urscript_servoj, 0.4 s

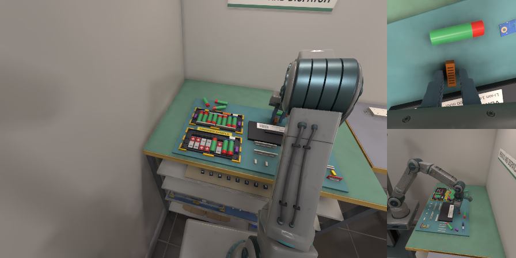R joints -4 30 -21 86 11 66 -4, 599 -104 30, -1 0 -100, -26 -97 1, 22. Torso joints 303. Base. Camera 3 165 516, 69 13 -72, 18 -98 0
servoj([-0.0620, 0.5274, -0.3627, 1.5027, 0.1899, 1.1521, -0.0736])
rq_move(204)
set_torso([0.303])
set_base([0.000, 0.000, 0.0000])

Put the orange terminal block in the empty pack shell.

servoj([-0.0622, 0.5275, -0.3627, 1.5009, 0.1897, 1.1542, -0.0730])
rq_move(236)
